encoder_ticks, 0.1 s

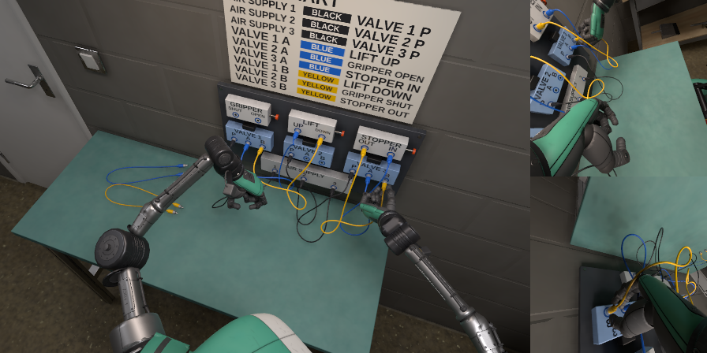R joints 114 49 -97 98 62 -39 -96, 712 -145 230, 100 0 -1, -1 59 -81, 15, tips 15 31 124, 24 61 126, 6 62 125, -10 40 66, -22 39 59. L joints 104 48 -66 84 102 -99 -18, 530 212 220, -23 21 -95, -46 84 30, 13, tips 17 -27 107, 17 -66 108, 6 -44 74, -10 -40 66, -22 -39 60. Torso joints 181. Base. Camera 42 -32 1104, 56 20 -80, 34 -94 -1
3341,2600,950,3159,2759,1604,961,15,15,31,124,24,61,126,6,62,125,-10,40,66,-22,39,59,3233,2589,1296,3003,3204,919,1843,13,17,-27,107,17,-66,108,6,-44,74,-10,-40,66,-22,-39,60,181,0,0,2048

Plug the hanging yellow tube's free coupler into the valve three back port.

3340,2600,950,3158,2758,1604,961,7,15,35,124,24,56,126,6,58,125,-10,40,66,-21,39,59,3233,2589,1296,3003,3204,919,1843,13,17,-27,107,17,-66,108,6,-44,74,-10,-40,66,-21,-39,60,181,0,0,2048
